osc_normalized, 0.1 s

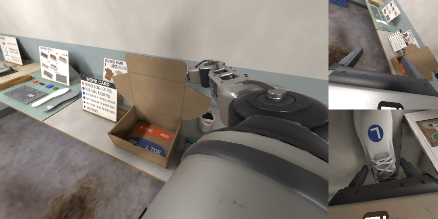R 523 -507 55, 18 -12 -98, 90 41 12, 90. L 252 303 488, 82 -31 -48, -17 -94 31, 110. Base. Head -48 44. Camera 95 -62 549, 48 -54 -69, -75 -67 0

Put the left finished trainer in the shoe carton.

[0.000, 0.000, 0.000, 0.000, 0.000, 0.000, 0.10, 0.000, 0.000, 0.000, 0.000, 0.000, 0.000, -1.00, 0.000, 0.000, 0.000, 0.000, 0.000]
